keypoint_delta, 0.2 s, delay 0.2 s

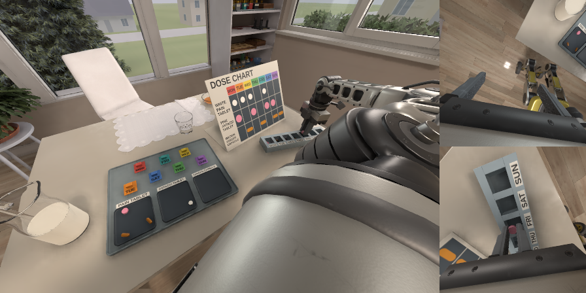R 388 431 520, 0 100 0, 15 0 -99, 17. L -360 127 -210, 0 100 0, 67 0 74, 110. Base. Head -48 46. Camera 1235, 0 72 70, 100 0 0

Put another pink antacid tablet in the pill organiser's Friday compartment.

R500503501500501495499501504 L500500500 B500500500
